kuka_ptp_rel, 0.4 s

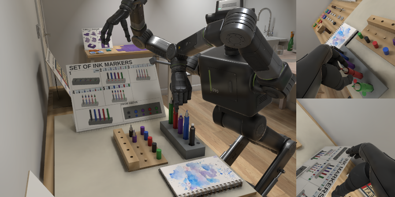R joints 142 62 -75 97 -87 107 -145, 449 -339 372, 0 0 -100, 100 0 0, 96, tips 15 -12 123, 21 106 124, 4 106 125, -13 107 122, -28 104 102. L joints 145 -1 -107 108 112 -97 154, 387 -8 142, 1 -1 -100, -54 -84 0, 12, tips 15 -28 124, 15 -66 126, 6 -43 74, -10 -40 66, -22 -39 59. Torso joints 149. Base. Camera 1026 709 536, -54 -77 -35, -81 58 -2

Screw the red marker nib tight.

R: PTP_REL {A1 0.04, A2 0.13, A3 0.06, A4 0.20, A5 0.07, A6 0.05, A7 0.08}
L: PTP_REL {A1 2.58, A2 -5.38, A3 -8.33, A4 -11.42, A5 18.39, A6 -1.12, A7 15.44}
L: GRIP(8.9)
L: SET_thumb({thumb_x -0.2, thumb_y -2.0, thumb_z 1.0})
L: SET_index({index_x 0.1, index_y 3.6, index_z 0.0})
